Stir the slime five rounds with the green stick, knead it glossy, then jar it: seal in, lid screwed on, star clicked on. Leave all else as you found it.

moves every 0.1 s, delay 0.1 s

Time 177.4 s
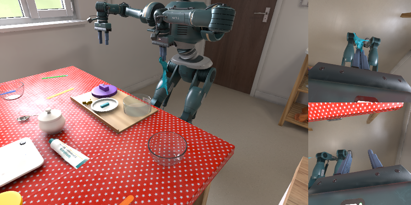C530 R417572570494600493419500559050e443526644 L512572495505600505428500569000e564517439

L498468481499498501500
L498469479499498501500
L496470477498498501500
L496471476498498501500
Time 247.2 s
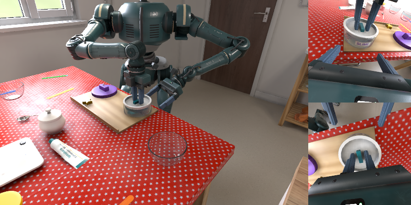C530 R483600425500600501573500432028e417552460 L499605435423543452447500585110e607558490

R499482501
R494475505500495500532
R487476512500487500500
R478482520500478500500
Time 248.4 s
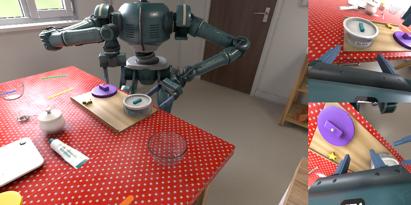C530 R452589453500600499596500528060e381545474 L499605435423543452447500585110e607558490

R464500533501466500500
R468500530501469501500
R474500525501474501500
R482500517501482500500
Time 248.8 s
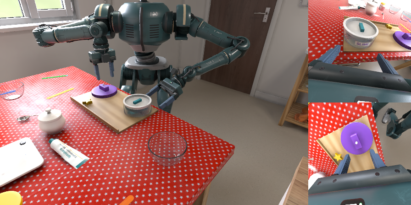C530 R438588466500600500574500567060e368544487 L499605435423543452447500585110e607558490

R491500508500492500500
R498501502500498500500
hold
hold
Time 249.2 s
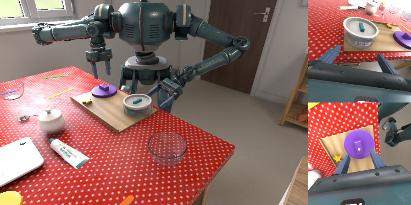C530 R436589468500600500569500573060e365544490 L499605435423543452447500585110e607558490

R499509500500500500486
R498520500
R498527500
R498528500
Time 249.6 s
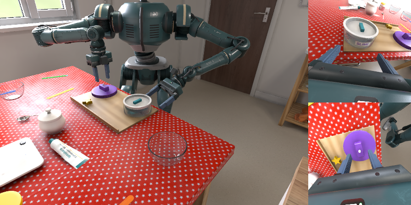C530 R436596468500600500569500573046e365547492 L499605435423543452447500585110e607558490

R499525500
R499519500
R500513500
R500508500
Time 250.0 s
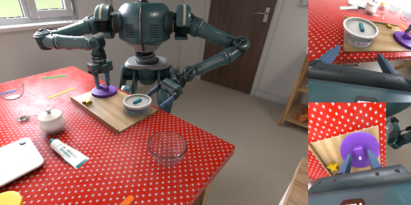C530 R435604468500600500569500573046e365550493 L499605435423543452447500585110e607558490

hold
R500501500
R500500500500500500460
R500500500500500500460
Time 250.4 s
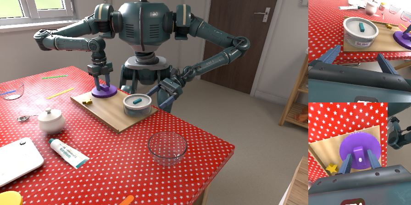C530 R435605468500600500569500573041e365551493 L499605435423543452447500585110e607558490

R500500500500500500460
hold
hold
hold
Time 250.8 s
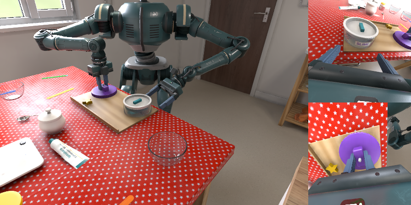C530 R435605468500600500569500573025e365551493 L499605435423543452447500585110e607558490

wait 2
R500486500 L497499497
R501473499 L494498493
R506465495 L491498490499500500500
R513466489501501501500e512486478 L489498489
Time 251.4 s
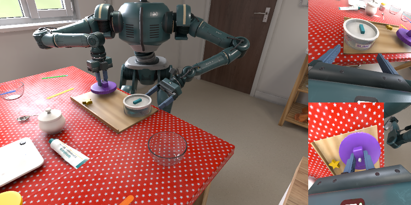C530 R436596467500600500569500573025e366547491 L497605433423542452447500585110e605558487

R523474479e522488468 L489498489
R531485471500502500500 L490498490
R537494466 L491499491
R540498463499502500500 L491499493
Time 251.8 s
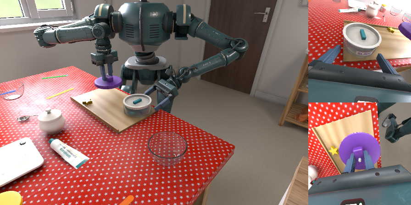C530 R448588456500600501570500571025e378544477 L492604428423542452447500585110e601558482

R541500462499502500500 L492500495
R541500462499502500500 L493500495
R541499461499502499500 L494500496
R541499461499502499500 L495500497
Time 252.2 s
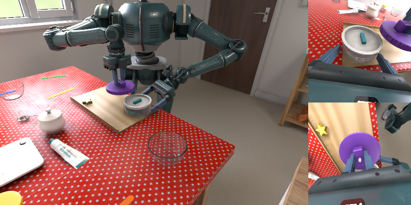C530 R466588440499600501573500569025e396544464 L489604426423542452447500585110e599559479

R540500461499502500500
R539500462499502500500
R534500468499502500500
R527500475
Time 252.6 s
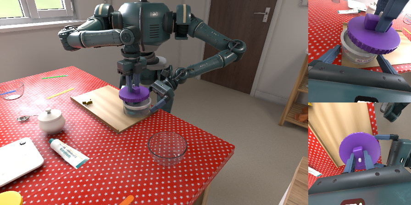C530 R482588425499600501575500567025e416542458 L488604426423542452447500585110e598559479

R515500485
hold
hold
hold
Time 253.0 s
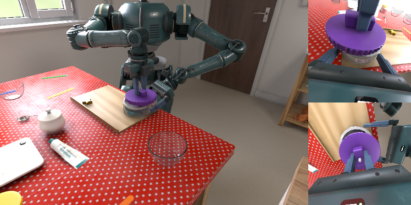C530 R486588421499600500575500566025e421541457 L488604426423542452447500585110e598559479

R495503503
R490505506
R488508507500500499500
R490509506
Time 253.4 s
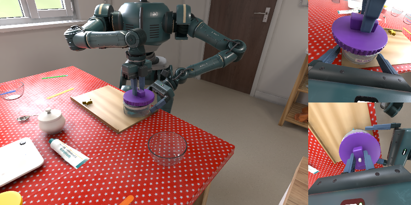C530 R482590423500600500575500567025e417542458 L488604426423542452447500585110e598559479

R494510503
R498509501
R500508500
R500508500
